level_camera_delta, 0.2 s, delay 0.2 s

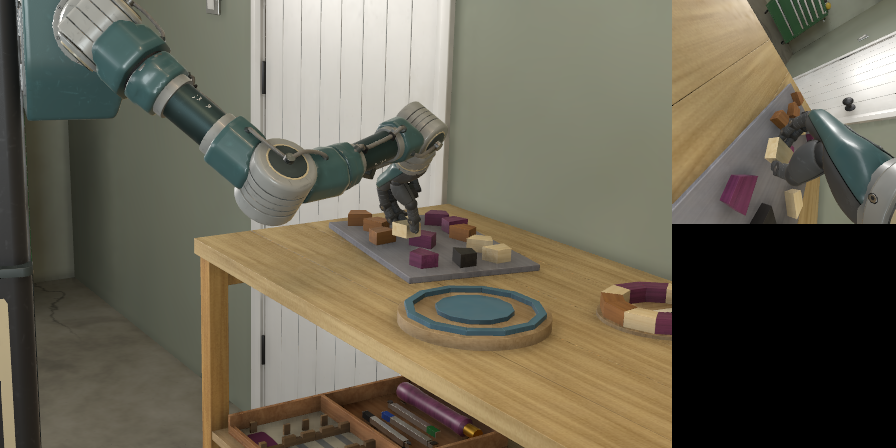R 133 494 1899, 30 93 19, -51 -1 86, 27, tips 15 25 124, 23 67 125, 7 67 125, -10 42 57, -22 41 51. Base. Camera 565, 0 25 97, 100 -2 0

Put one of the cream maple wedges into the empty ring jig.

R519491456501537501485t501519495i499491498m500490497r499501499l500500500 B500500500
